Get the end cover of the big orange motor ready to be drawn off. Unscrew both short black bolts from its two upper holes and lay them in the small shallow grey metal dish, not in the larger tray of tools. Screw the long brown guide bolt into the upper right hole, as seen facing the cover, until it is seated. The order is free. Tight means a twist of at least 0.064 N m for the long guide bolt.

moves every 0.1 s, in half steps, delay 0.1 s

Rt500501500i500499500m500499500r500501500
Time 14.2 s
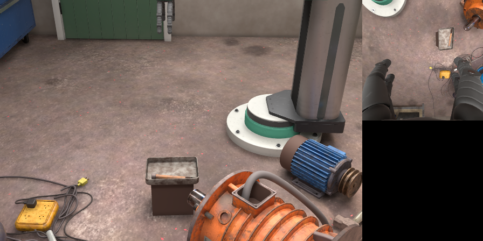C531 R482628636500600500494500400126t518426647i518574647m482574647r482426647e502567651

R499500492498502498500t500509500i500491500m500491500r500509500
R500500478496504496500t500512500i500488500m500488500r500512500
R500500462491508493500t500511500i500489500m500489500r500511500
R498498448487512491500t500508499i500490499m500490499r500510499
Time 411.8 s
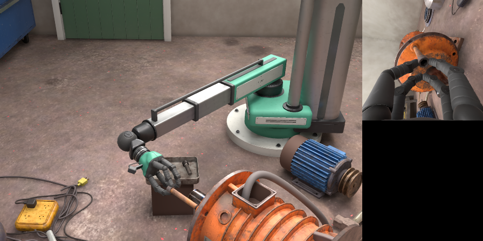C531 R488728525566524429473596507015t518487644i518518648m482505645r482495645e465713586

R502500498522508479500
R502500496520508478500
R502502496520506478500
R502502498520506478500i499463479
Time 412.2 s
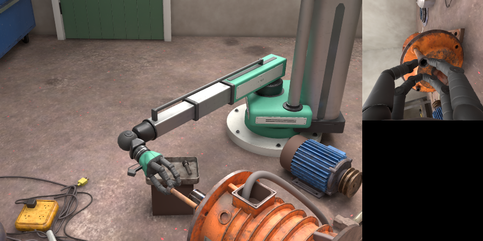C531 R488727524566523429490597522015t518487645i518518648m482505645r482495645e465713586

R502500496520506480500i499463478
R502502496516506484500t501521490i499463478
Ri499464479
R502504498504500498500t502521490i498464479
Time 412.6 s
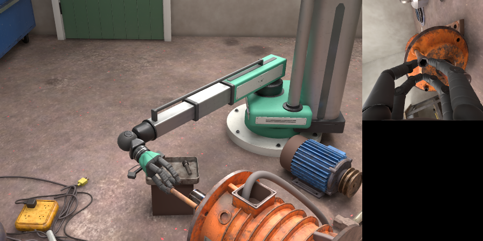C531 R488726524566522428504594533016t517486645i518518648m482505645r482495645e465713586

Ri498464479
Ri498464479
Ri498464479
Ri498464479
Ri498463479
Ri498463478
Ri497463478
Ri497463478
Ri497463478
R502502498506500495500i497463478
R502502498511502491500i497463478
R502502496515504486500i497463478
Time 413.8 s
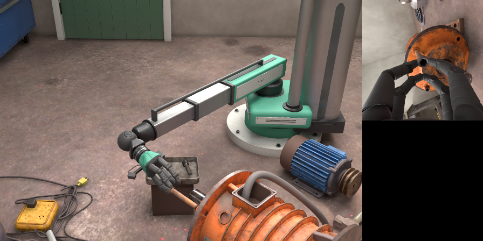C531 R488726524566521428507594534016t517486645i518518648m482505645r482495645e465713586

R502500496514504484500i497463478
R502500496513502487500t503521490i496463478
Ri496463478
Ri496464479
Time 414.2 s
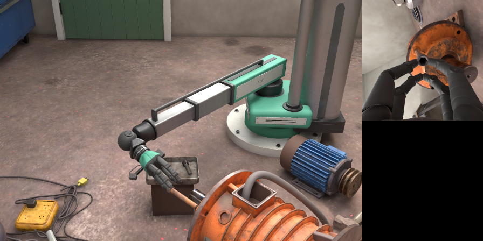C531 R489725524567520429517590541015t518486645i518516647m482505645r482495645e465713586

Ri496465479
R495506492i496465480
Ri496465480
Ri496466480
Ri496466480
Ri496466480
Ri496466480
Ri496466480
Ri496466480
R500502500500500500500i496466480
Ri496466480
Rt500521490i496467480
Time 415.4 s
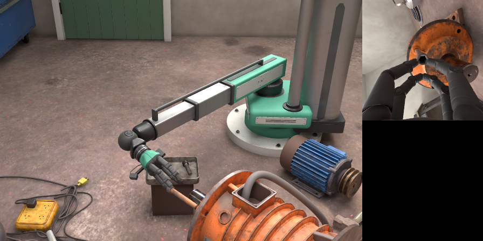C531 R489725525567520428518589541012t519486645i518514646m482505645r482495645e465713587

Ri497468481
R500500500500500500500i497468481
Ri497468481
Rm500470480r500530480
Rm500471480r500529480
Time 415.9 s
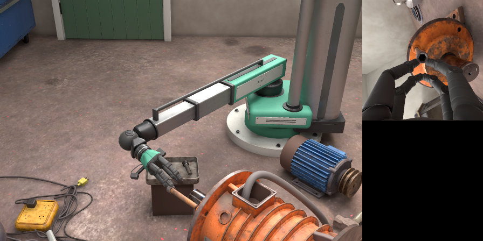C531 R490725525567519429518589541009t519487645i518512645m482505645r482495645e466713587

hold
Rt500510496i500484493m500486492r500514492
Rt501500500i500499500m500503500r500497500
Rt500499500i500501500m500505500r500495500
Rt500498500i500502500m500507500r500494500
R498502496t500497499i500503499m500506500r500494500
Rt500492500i500508500m500513501r500487501
Rt500490501i500509500m500513501r500487501
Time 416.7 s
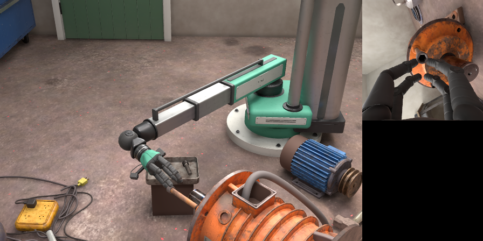C531 R489725525567520428518589541016t518484645i518516646m482511645r482489645e466713587

Rt500491502i500508501
Rt500498501i500502501r500495501
Rt500502501
Rt500503500
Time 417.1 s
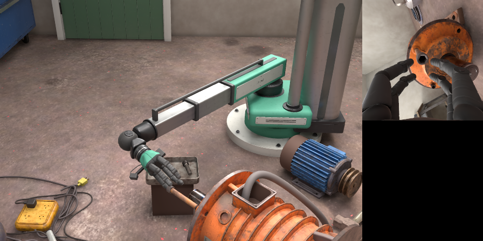C531 R489725525567520429518589541034t519474646i518524646m482523646r482477646e465713587

hold
R494504503500500502500t500502499i500497499m500498499r500503499
R483506506t500505499i500492498m500493499r500508498
R478504521508502495500t500501500i500498500m500499500r500503500
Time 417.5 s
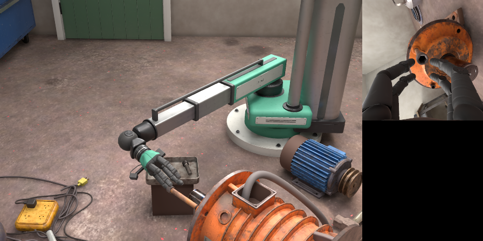C531 R489726525567520429517589541029t519478646i518523646m482524646r482477647e465713587

R483500542516506482500t500504499i500494499m500495499r500506499
R501496562523508473500t500498501i500504501m500502501r500497501
R526494574526508467500m500502501
R546492573524508467500
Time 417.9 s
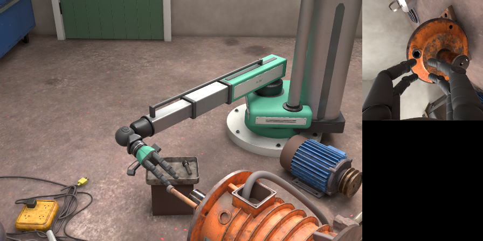C531 R486726534567520428529582550021t519481646i518517645m482519645r482482646e463713595

R560492568521506471500
R569492559519506474500
R576492550517506476500r500499500
R583492537516504478500
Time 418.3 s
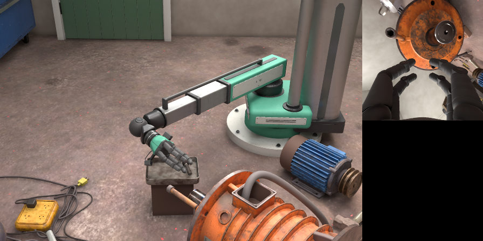C531 R498724549567517428549563560028t519478647i518522646m482522646r482479646e476713610

R587492520516502478500
R587492502514502478500
R587494482514504480500
R573498470512504485500
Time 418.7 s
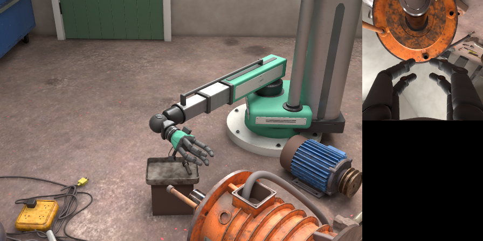C531 R517722553568514428560546565028t519478647i518522646m482522646r482478646e494713616

R553500468509502489500
R530500477
R511500489502500498500
hold
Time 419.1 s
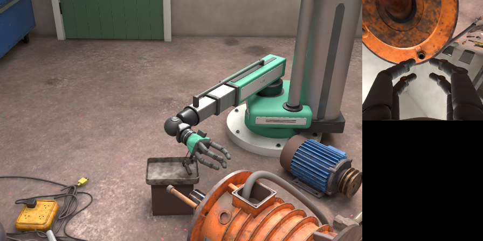C531 R530721547567514427565536567028t519478647i518522646m482522646r482478646e505713611

hold
hold
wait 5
R513500487504502496500
R525498473507502491500
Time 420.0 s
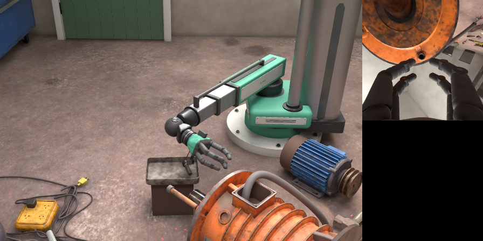C531 R530721547567514427565535567028t519478647i518522646m482522646r482478646e505713610

R532498464509504489500
R534498462509504489500
R529500469509504491500
R520500478507502493500
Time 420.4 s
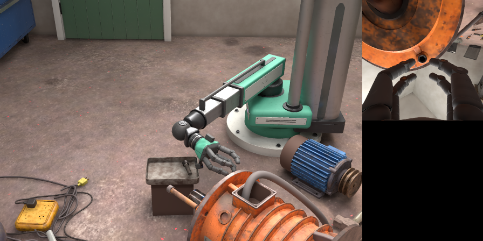C531 R537721539567513427569525567028t519478647i518522646m482522646r482478646e510713605

R509500489504502496500
R504498496
hold
R500500500
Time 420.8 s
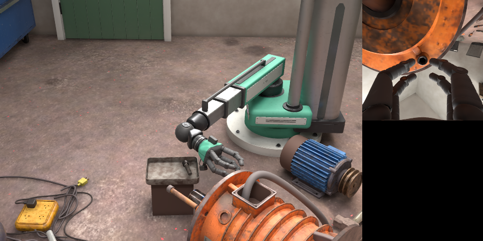C531 R539721537566513426571522567028t519478647i518522646m482522646r482478646e513713602

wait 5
R507500493
R514500484t500502500i500498500m500498500r500502500
R512500485t500505499i500495499m500495499r500505499
R509500491t500504500i500498500m500497500r500503500
R506500495t500504499i500495499m500494499r500505499
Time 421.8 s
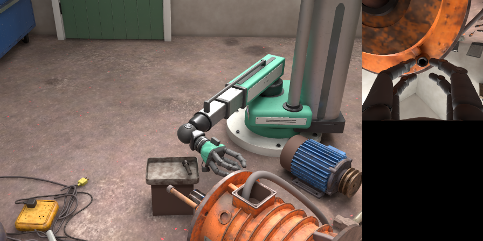C531 R541721534566513426571522567025t519480647i518520646m482520646r482479646e515713600

R504500496t500511496i500485495m500485495r500515495
Rt500517492i500475489m500476489r500524489
Rt500522489i500469484m500472485r500528485
R502500500498500502500i500469484r500520489
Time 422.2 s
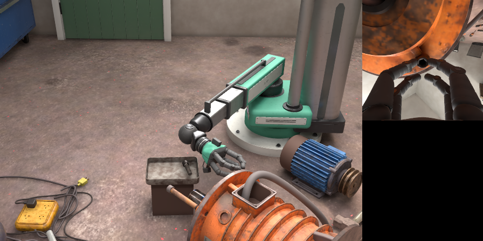C531 R542721533566513426571522567017t519484646i518517645m482507642r482493642e516713599

R502500502493500509500t500523489i500467483m500480489r500520489
R502500502486500516500
R504502502484498520500
R504502504484500520500t499523489
